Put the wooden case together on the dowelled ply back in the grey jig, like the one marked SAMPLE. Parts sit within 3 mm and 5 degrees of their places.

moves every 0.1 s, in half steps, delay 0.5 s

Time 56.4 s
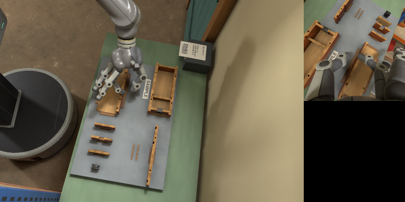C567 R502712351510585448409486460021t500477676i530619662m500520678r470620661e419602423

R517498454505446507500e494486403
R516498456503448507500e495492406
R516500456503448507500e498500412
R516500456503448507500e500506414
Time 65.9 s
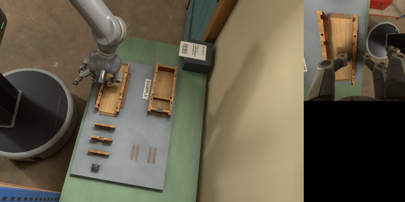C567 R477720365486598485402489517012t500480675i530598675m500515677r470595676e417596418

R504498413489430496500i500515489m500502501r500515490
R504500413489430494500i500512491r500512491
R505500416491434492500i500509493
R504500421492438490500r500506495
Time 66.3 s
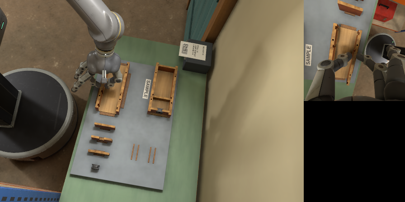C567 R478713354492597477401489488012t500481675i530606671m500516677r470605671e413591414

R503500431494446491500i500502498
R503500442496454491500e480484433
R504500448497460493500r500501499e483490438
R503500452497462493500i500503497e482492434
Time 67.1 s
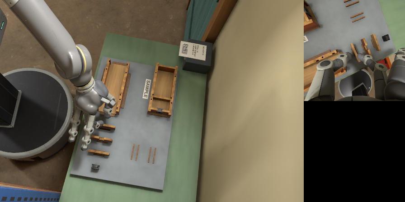C567 R480713322526593473447491416015t500480675i530622659m500518678r470624657e405582385

R500516476501482496500
R503514486500490498500
R501506496500496498500
hold
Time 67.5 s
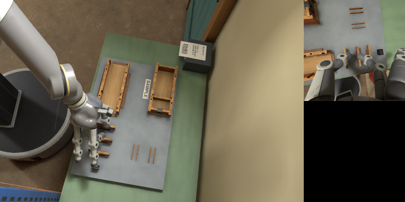C567 R481713312537591480471491405015t500480675i530622659m500518678r470625657e401581370

hold
hold
R500514500
R498528502
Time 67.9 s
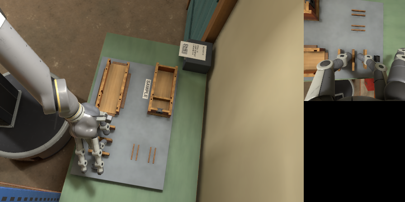C567 R482716308540590484480491402015t500480675i530622659m500518678r470625657e400582362

R500532502
R500528502t500503500i500502498m500497500
R500520500m500496500
R500510500t500504500m500496500
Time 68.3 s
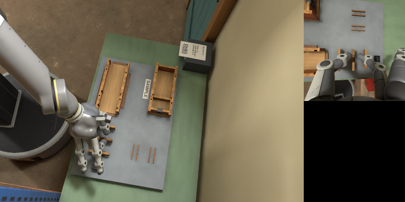C567 R482716309540590484480491402015t500480675i530622659m500518678r470625657e400583362

Rt500500501m500499500
Rt500503499i500502498m500494498r500497502
R500500500t500501500i500503497m500498500r500499500
R500496500t500504499i500502498m500493498r500497502
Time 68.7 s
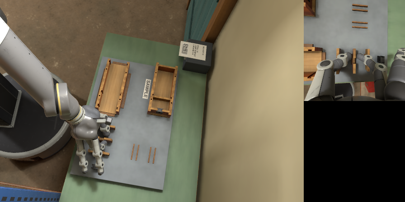C567 R481723309540590484480492402012t500482675i530622660m500516678r470625657e402585358

R500480500t500507497i500498502m500490496r500494505
R500458502t500508497i500494505m500487495r500493505
R501438516500502498500t500509497i500492506r500492506
R504432535i500492506m500488495r500492506
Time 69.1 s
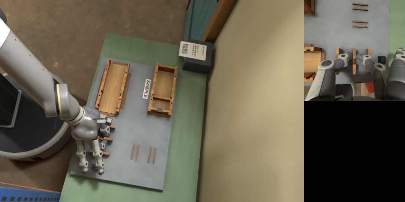C567 R481723309540590484480492402006t500483675i530621661m500512677r470622659e402585358

R508450565500500498500i500493505r500492505
R510474589501500496500i500494504r500492505
R510490599499500496500i500495503r500492505
R510496598499498496500r500493504
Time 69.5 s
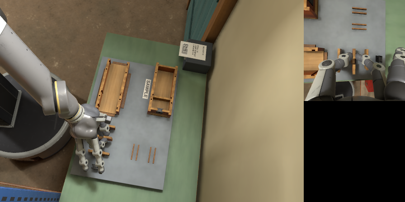C567 R481715310541590484479492402003t500485675i530616665m500511677r470616663e399581363

R509506575501498496500i500496502r500493504
R504516543i500496502r500493504
R503516519i500495503r500494503
R501510506i500495502r500495503
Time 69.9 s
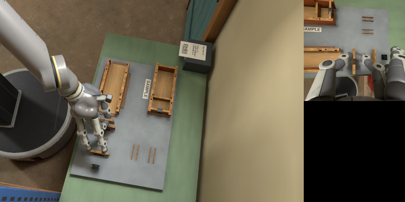C567 R483707328543589484479492403003t500485675i530608670m500511677r470607669e393576376

R500506500i500496502r500496502
hold
R500502500i500496502r500498501
hold
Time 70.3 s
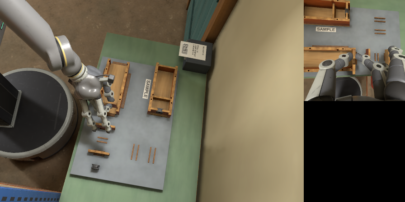C567 R485709339545588484480493402003t500485675i530603673m500511677r470599674e394576380

R500500500
hold
hold
hold
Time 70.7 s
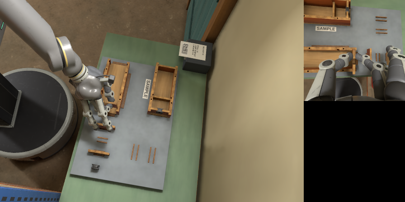C567 R485710339545588484480493402003t500485675i530599675m500511677r470595676e394576379

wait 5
R498502498500500498500
R498506498
R498508498
R500508500
R498508502
R498506500
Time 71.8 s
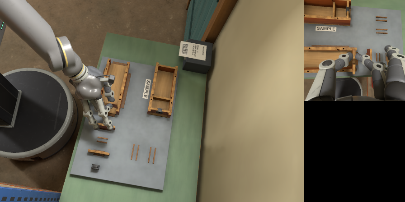C567 R485710339545588484480493402003t500485675i530596676m500511677r470595676e394576378

R498506500
R500508500
R500508500
R500506500
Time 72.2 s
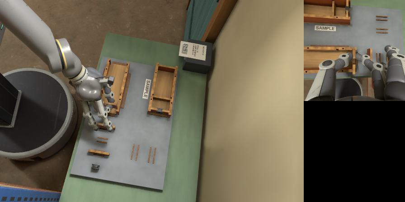C567 R485712339546588484480493402003t500485675i530596676m500511677r470595676e395577377

R500504500
hold
R500500500
hold
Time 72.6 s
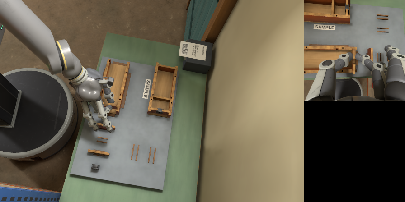C567 R484714339546588484480493402003t500485675i530596676m500511677r470595676e395577375

hold
R502514500501502506500
R504528499502502511500
R506534501502500513500
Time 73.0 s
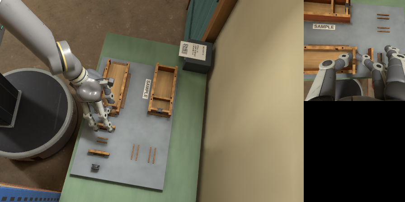C567 R484715339546588484480493402003t500485675i530596676m500511677r470595676e396577375

R502530498502500511500t500506498i500499500m500491496
R502518498501500506500t500502499m500497499
R502508500t500499500i500501500m500501500
Rt500498500i500501500m500502500
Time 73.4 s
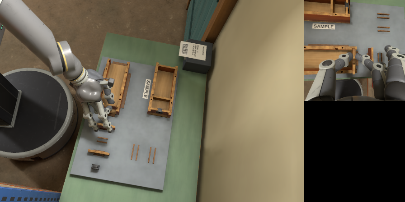C567 R484717339543589485479493402003t500485675i530596676m500511677r470595676e400579377

Rt500496500m500503500
Rm500503500
Rt500497500
Ri500513493m500503500r500514493
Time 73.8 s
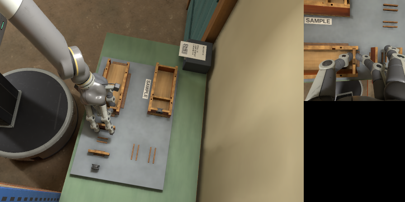C567 R485722339537592486480493402004t500485675i530595676m500512677r470595676e405582379

Ri500517490r500517491
R498496500i500516490m500502500r500517490
R498478500i500514490m500502501r500516489
R500456498i500513490r500514489
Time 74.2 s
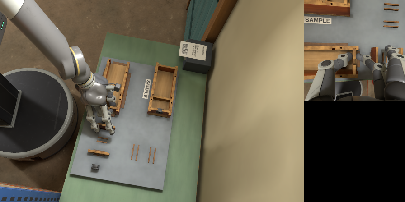C567 R485722339537592486480493402011t500481675i530596676m500515677r470595676e405582379

R499430492t500499500i500511491r500511491
R494418479
R484442444500500500500
R478476412498500498500r500502499
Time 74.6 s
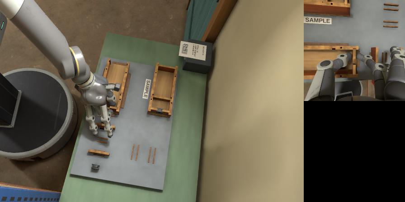C567 R485721339537592486480493402014t500480675i530612667m500517677r470611667e404581380

R475496396
R472500397
R472500399498500498500
R475506402
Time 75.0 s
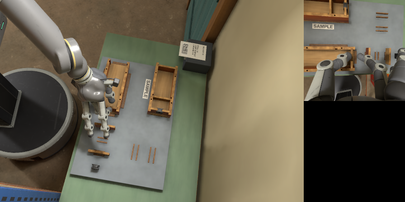C567 R484706335538591485480493402016t500480675i530624658m500519678r470623658e395576382

R478532419498500498500
R486556443
R493562470
R497550493
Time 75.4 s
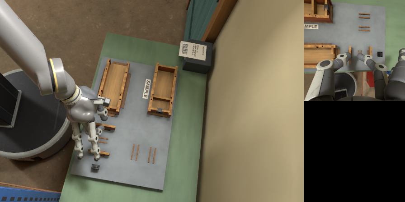C567 R478705313539591485480492402016t500479675i530624657m500519678r470625656e395578370

R497528504
hold
R500500500
hold
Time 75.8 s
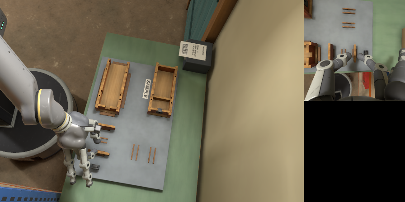C567 R474713297540590484480492402016t500479675i530624657m500519678r470625657e398583358

hold
R500512500
R500526500
R500534500
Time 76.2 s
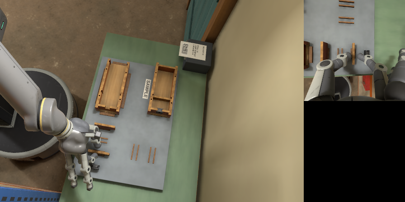C567 R474719297540590484480492402016t500479675i530624657m500519678r470625657e399584356

R500530500t500503501m500495500
R500520500t500504501
R500510500t500504500m500495500
Rm500497499
Rt500505498i500497503m500492497r500498502
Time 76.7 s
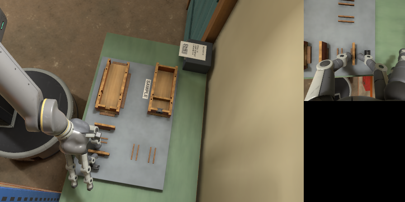C567 R474722297540590484480492402016t500479675i530624657m500519678r470625657e400586353

Rt500508497i500493506m500487495r500493506
R500498500t500507498i500493506m500491497r500491508
R500482500t500506498i500492506m500492497r500491507
R502462502i500492506m500492497r500492506
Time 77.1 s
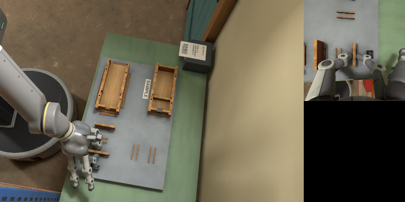C567 R474726297540590484480492402009t500482676i530624657m500514678r470625657e401587351

R502444511t500506497i500492506m500491496r500492506
R504434525t500507497i500492505m500490496r500492505
R507448552500500502500i500492505m500489495r500492505
R512468577501500504500t500508497i500492505m500488495r500495503
